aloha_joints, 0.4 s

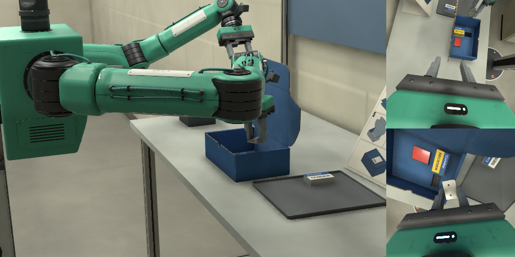R joints 88 35 -89 102 82 -82 36, 611 -108 126, 16 10 -98, 53 -85 0, 31. L joints 76 37 -47 73 100 -97 -53, 706 223 281, 2 -61 -79, -100 -1 -2, 50. Torso joints 632. Base. Camera -36 -1608 602, 28 92 -27, 95 -30 -3
[1.330, 0.638, -0.813, 1.272, 1.739, -1.700, -0.927, 0.46, 1.537, 0.605, -1.550, 1.776, 1.432, -1.426, 0.623, 0.28, 0.632, 0.000, 0.000, 0.000]

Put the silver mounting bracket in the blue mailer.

[1.316, 0.643, -0.814, 1.280, 1.736, -1.690, -0.932, 0.46, 1.526, 0.377, -1.557, 1.716, 1.363, -1.478, 1.090, 0.19, 0.639, 0.000, 0.000, 0.000]
